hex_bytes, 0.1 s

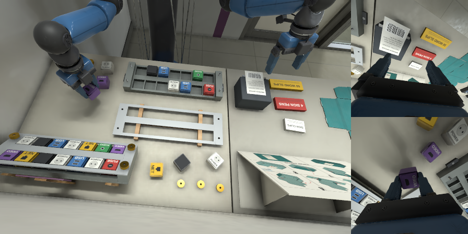R -278 544 343, -1 100 -1, 57 1 82, 44. L 415 473 417, 12 97 -21, 98 -8 18, 94. Base. Camera 644, 5 91 41, 100 -6 0

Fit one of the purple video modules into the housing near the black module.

74C9198038057F66FFA64800800800800800800000800800800
